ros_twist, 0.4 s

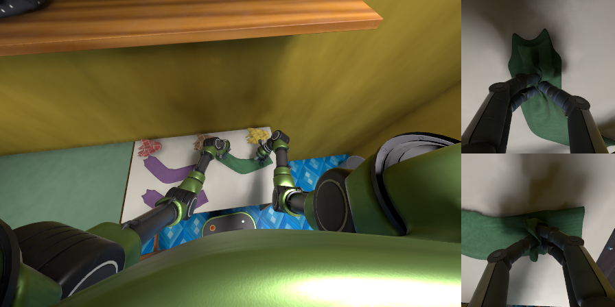R 472 -285 27, 1 0 -100, 12 -99 0, 0, tips 0 -9 145, 12 5 147, -12 4 146. L 548 -58 26, -1 0 -100, 51 -86 0, 0, tips 0 8 143, 12 -7 145, -12 -5 145. Base. Head -11 63. Camera 96 -13 945, 44 -9 -89, -19 -98 0

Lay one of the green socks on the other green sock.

right_twist: {linear: {x: -0.005, y: 0.002, z: -0.008}, angular: {x: -0.02, y: 0.03, z: 0.02}}
right_gripper: {position: 0.000}
right_thumb: {thumb_x: 0.000, thumb_y: 0.000, thumb_z: 0.000}
right_index: {index_x: 0.000, index_y: 0.000, index_z: 0.000}
right_middle: {middle_x: 0.000, middle_y: 0.000, middle_z: 0.000}
left_twist: {linear: {x: -0.001, y: 0.001, z: -0.008}, angular: {x: 0.00, y: -0.02, z: 0.02}}
left_gripper: {position: 0.000}
left_thumb: {thumb_x: 0.000, thumb_y: 0.000, thumb_z: 0.000}
left_index: {index_x: 0.000, index_y: 0.000, index_z: 0.000}
left_middle: {middle_x: 0.000, middle_y: 0.000, middle_z: 0.000}
cmd_vel: {linear: {x: 0.000, y: 0.000}, angular: {z: 0.000}}
head: {pan: 0.00, tilt: 0.00}
